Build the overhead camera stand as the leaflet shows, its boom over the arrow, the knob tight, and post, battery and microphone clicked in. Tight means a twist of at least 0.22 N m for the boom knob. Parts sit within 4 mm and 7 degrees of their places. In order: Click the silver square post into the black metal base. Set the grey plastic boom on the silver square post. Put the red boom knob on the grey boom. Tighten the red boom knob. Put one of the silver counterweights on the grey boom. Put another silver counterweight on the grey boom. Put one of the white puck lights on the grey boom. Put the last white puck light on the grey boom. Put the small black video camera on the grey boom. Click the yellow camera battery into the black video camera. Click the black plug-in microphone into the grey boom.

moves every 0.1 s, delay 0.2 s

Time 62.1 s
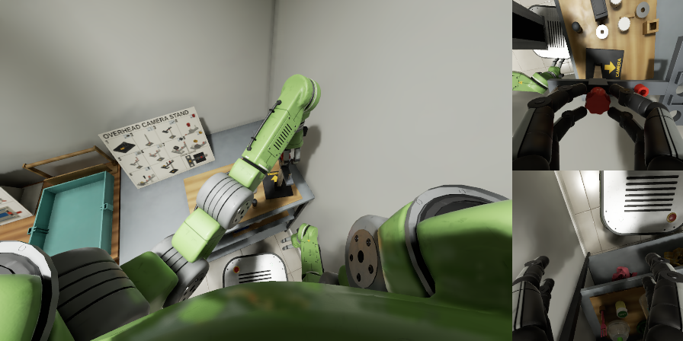C559 R554756285500600500401500487126t518426647i518574647m482574647r482426647e540643228 L526629343501600500474500597030t519523647i518477647m482477646r482523647e481589284 E493559

L499499499500448500500e500499501
L499499498499447500500e500500501
L499499498499447499500e500501501
L499499499500447500500e499500501
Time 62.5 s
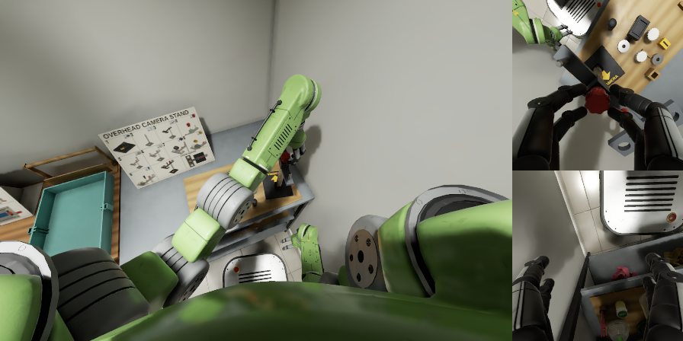C559 R554756285500600500401500487126t518426647i518574647m482574647r482426647e540643228 L526629343500600500414500551030t519523647i518477647m482477646r482523647e481589284 E493559

L499499499500447500500e500499500
L499499499500447500500e499499501
L499500499500447500500e499500500
L499500499500447500500e500501501
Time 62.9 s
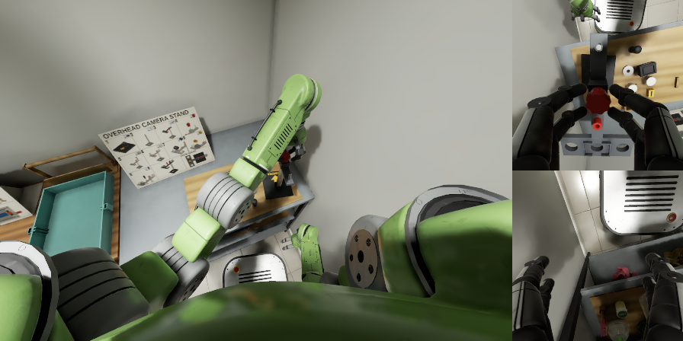C559 R554756285500600500401500487126t518426647i518574647m482574647r482426647e540643228 L526628343501600500403501475030t519523647i518477647m482477646r482523647e481589284 E493559

L499499498500447499500e499500501
L499499498500447499500e499501501
L498499499500447500500e500502502
L499499499500453500500
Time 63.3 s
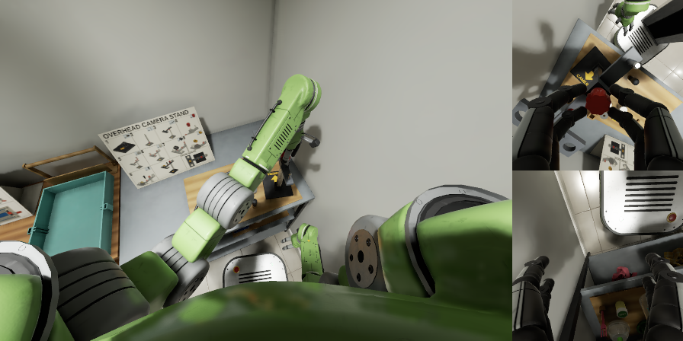C559 R554756285500600500401500487126t518426647i518574647m482574647r482426647e540643228 L526628343501600500449501414030t519523647i518477647m482477646r482523647e481589284 E493559

L499499499500463500500
L499500498500476500500
L499499498500489499500
hold
